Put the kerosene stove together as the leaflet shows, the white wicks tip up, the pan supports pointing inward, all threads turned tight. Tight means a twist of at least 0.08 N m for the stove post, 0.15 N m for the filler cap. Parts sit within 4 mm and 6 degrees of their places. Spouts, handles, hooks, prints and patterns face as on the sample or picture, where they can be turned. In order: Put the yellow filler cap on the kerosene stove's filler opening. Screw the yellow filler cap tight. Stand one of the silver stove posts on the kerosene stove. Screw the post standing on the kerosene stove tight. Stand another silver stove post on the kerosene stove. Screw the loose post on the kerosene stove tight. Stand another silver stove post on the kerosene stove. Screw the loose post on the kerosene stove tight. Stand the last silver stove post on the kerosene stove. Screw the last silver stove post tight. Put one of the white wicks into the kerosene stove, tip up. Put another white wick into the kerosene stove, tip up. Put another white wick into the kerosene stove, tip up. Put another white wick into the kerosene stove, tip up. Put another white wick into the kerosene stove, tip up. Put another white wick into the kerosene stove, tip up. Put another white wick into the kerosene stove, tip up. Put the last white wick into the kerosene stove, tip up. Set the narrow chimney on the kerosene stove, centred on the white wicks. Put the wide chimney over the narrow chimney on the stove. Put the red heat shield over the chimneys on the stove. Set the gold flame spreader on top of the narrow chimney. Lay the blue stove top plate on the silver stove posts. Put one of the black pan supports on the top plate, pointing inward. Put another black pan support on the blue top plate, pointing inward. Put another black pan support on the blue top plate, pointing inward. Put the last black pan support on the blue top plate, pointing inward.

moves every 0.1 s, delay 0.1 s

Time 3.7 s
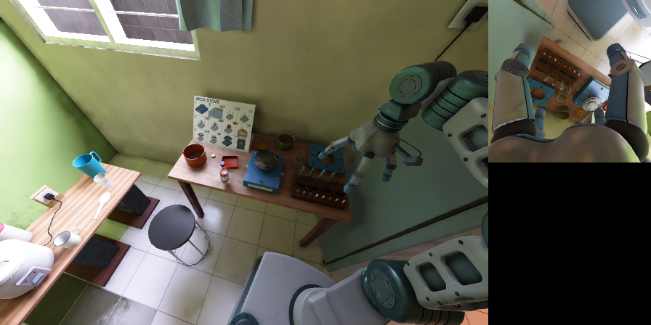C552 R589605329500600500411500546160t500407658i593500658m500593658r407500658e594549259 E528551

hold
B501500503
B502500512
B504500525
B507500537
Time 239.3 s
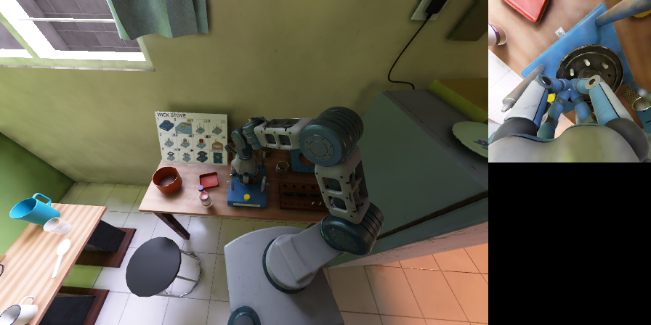C553 R504666353500600500599500510000t500490656i510500657m500509658r491500657e548561311 E489552

hold
R500502500t500506497i489500494m500488493r512500494
Rt500499500i501500500m500499500r501500500
R500500500t500498500i502500500m500502500r498500500
R500498500t500496500i504500500m500504500r495500500
R500490500t500491500i510500500m500511499r488500500
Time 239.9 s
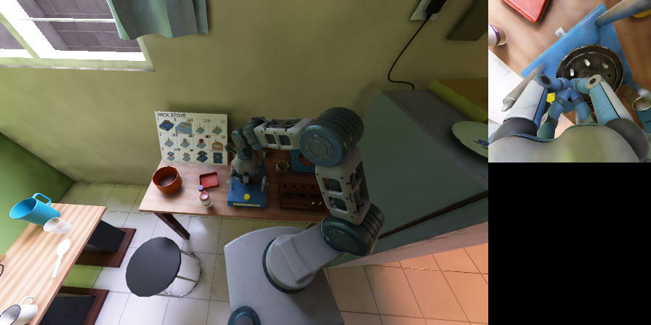C553 R504665353500600500599500510004t500487657i511500657m500511658r490500657e548561311 E489552

R501480500t500491500i511500500m500512499r487500500
R502468499500497500500t500495501i508500500m500508500r491500500
R505460498500494500500i503500501m500503500r497500500
R513458496500492500500
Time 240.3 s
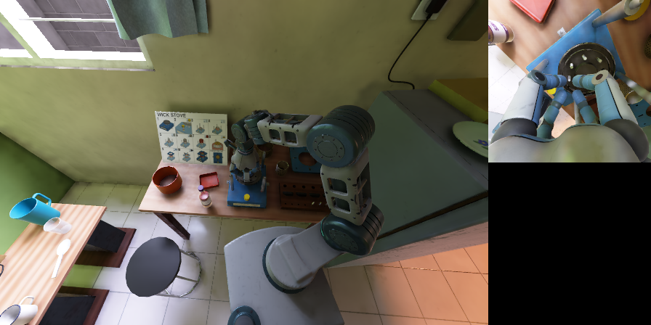C553 R505655352500600500599500513023t500479657i521500657m500521657r478500657e551558308 E489552

R521461494500492500500i499500500r501500500
R529470491500492500500
R536480488499492499500
R543491486499492499500
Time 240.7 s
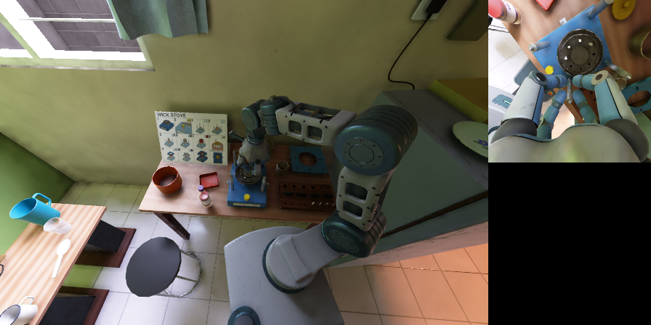C553 R515641350499600501597500525022t500480658i520500657m500521657r479500657e560553300 E489552

R547500485500492500500
R549507484500491500500
R548512484499491499500
R548517485499491499500
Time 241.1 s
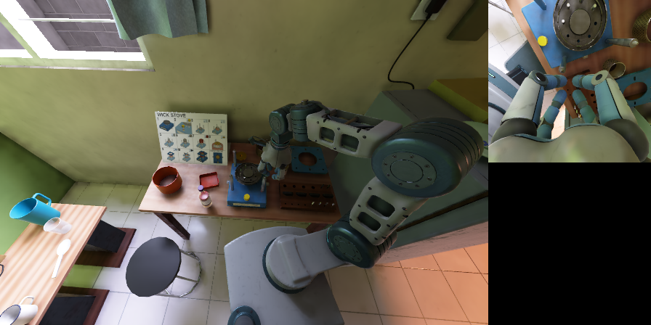C553 R535641343499600500593500537022t500480658i520500657m500521657r479500657e571550288 E489552

R548520485500491500500
R547521484500491500500
R546522485500491499500
R545523486500491499500
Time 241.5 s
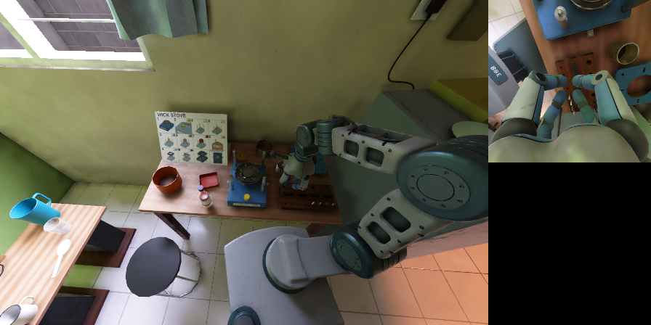C553 R555650337499600500587500549022t500480658i520500657m500521657r479500657e576549279 E489552

R545524486500491500500
R543527486500491500500
R540529487500492499500
R533529489500492499500e503507508
